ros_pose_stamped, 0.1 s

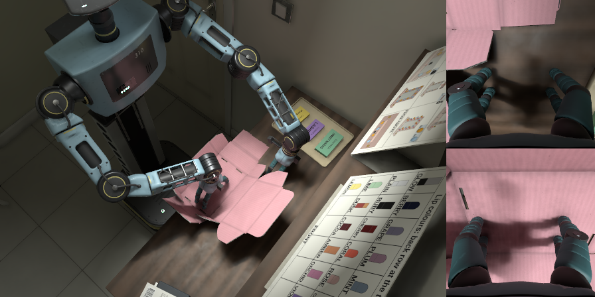R 435 -21 854, 0 0 -100, -2 100 0, 112, tips 19 -67 131, 19 67 131, -19 66 131, -19 -67 131. L 573 225 864, -8 -7 -99, -1 100 -7, 90, tips 19 53 131, 19 -53 131, -19 -53 131, -19 53 131. Base. Camera 804 -363 2151, -31 35 -89, 76 65 -1
right_pose: {position: {x: 0.4354, y: -0.0214, z: 0.8543}, orientation: {x: 0.008, y: -1.000, z: 0.000, w: 0.001}}
right_gripper: {position: 0.1117}
right_thumb: {thumb_x: 0.0187, thumb_y: -0.0667, thumb_z: 0.1311}
right_index: {index_x: 0.0186, index_y: 0.0666, index_z: 0.1312}
right_middle: {middle_x: -0.0186, middle_y: 0.0664, middle_z: 0.1305}
right_ring: {ring_x: -0.0186, ring_y: -0.0668, ring_z: 0.1308}
left_pose: {position: {x: 0.5730, y: 0.2250, z: 0.8639}, orientation: {x: 0.005, y: -0.998, z: 0.036, w: 0.043}}
left_gripper: {position: 0.0895}
left_thumb: {thumb_x: 0.0186, thumb_y: 0.0529, thumb_z: 0.1313}
left_index: {index_x: 0.0186, index_y: -0.0528, index_z: 0.1309}
left_middle: {middle_x: -0.0186, middle_y: -0.0529, middle_z: 0.1312}
left_ring: {ring_x: -0.0186, ring_y: 0.0530, ring_z: 0.1311}
base: {forward: 0.0000, left: 0.0000, turn_left: 0.000}

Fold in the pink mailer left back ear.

right_pose: {position: {x: 0.4352, y: -0.0233, z: 0.8461}, orientation: {x: 0.007, y: -1.000, z: 0.002, w: 0.002}}
right_gripper: {position: 0.1115}
right_thumb: {thumb_x: 0.0187, thumb_y: -0.0657, thumb_z: 0.1316}
right_index: {index_x: 0.0186, index_y: 0.0654, index_z: 0.1318}
right_middle: {middle_x: -0.0186, middle_y: 0.0661, middle_z: 0.1315}
right_ring: {ring_x: -0.0186, ring_y: -0.0649, ring_z: 0.1316}
left_pose: {position: {x: 0.5577, y: 0.2273, z: 0.8671}, orientation: {x: 0.004, y: -0.999, z: 0.037, w: 0.037}}
left_gripper: {position: 0.0899}
left_thumb: {thumb_x: 0.0186, thumb_y: 0.0531, thumb_z: 0.1313}
left_index: {index_x: 0.0186, index_y: -0.0532, index_z: 0.1309}
left_middle: {middle_x: -0.0186, middle_y: -0.0533, middle_z: 0.1312}
left_ring: {ring_x: -0.0186, ring_y: 0.0534, ring_z: 0.1310}
base: {forward: -0.0001, left: 0.0000, turn_left: 0.000}
